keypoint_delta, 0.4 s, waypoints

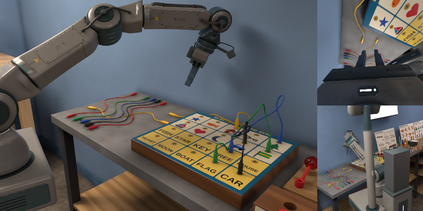R 107 245 923, -36 93 10, -27 0 -96, 24. Base. Camera 1222, 0 34 94, 100 0 0

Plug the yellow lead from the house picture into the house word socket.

R498594495483463563452463579 B500500500
